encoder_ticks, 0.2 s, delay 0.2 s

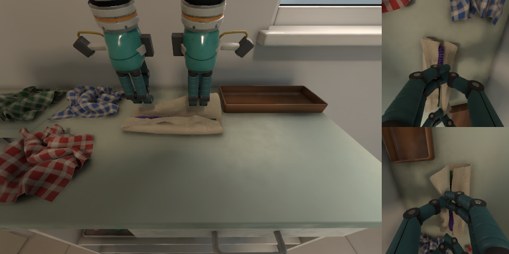R joints 87 33 -82 93 70 -77 -98, 485 -17 879, 24 0 -97, -97 1 -24, 0, tips 0 -4 141, 12 6 144, -12 6 144. L joints 92 47 -92 101 -103 66 76, 488 106 876, 22 0 -98, 97 -1 22, 0, tips 0 -1 140, 12 1 143, -12 1 143. Torso joints 486. Base. Head 0 42. Camera 192 0 1049, 74 0 -67, 0 -100 0
3042,2423,1117,3111,2850,1174,935,0,0,-4,141,12,6,144,-12,6,144,3092,2584,996,3195,870,2802,2918,0,0,-1,140,12,1,143,-12,1,143,486,0,0,2048,2047,2526

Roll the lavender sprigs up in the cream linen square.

3042,2427,1116,3128,2842,1171,949,0,0,11,132,12,-7,138,-12,-8,137,3094,2591,995,3217,857,2804,2937,0,0,-7,137,12,7,141,-12,6,141,486,0,0,2048,2047,2526
